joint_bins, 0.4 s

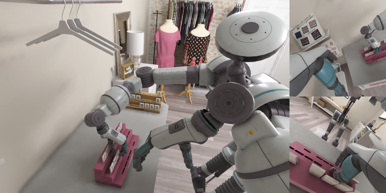R joints 104 19 -96 77 115 -91 -112, 661 23 130, 3 -1 -100, -98 20 -3, 20, tips 21 38 153, 30 78 154, 6 78 154. L joints 33 79 30 140 84 -98 44, 459 380 495, -1 -1 -100, -100 1 1, 119, tips 21 14 152, 30 -130 154, 6 -130 154. Torso joints 459. Base. Camera 529 699 894, -1 -87 -50, -100 -2 5

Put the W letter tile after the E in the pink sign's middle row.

137 163 131 161 136 139 156 50 128 128 128 128 128 128 128 128 128 129 129 128 128 129 129 129 255 128 128 128 128 128 128 128 128 128 127 128 128 128
